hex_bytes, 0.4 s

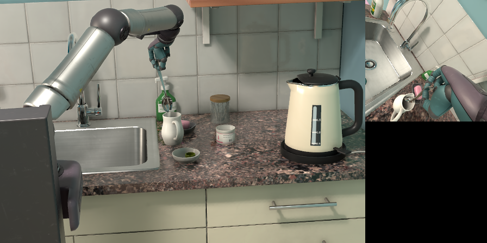R -95 453 1939, 7 99 12, -46 -8 88, 0, tips 18 37 106, 20 51 108, 7 45 62, -10 43 56, -22 42 50. Camera 920, -1 31 95, 100 3 0

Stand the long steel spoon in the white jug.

7BB8199CE800800800FF0800800800800800800800800800800800800800800800
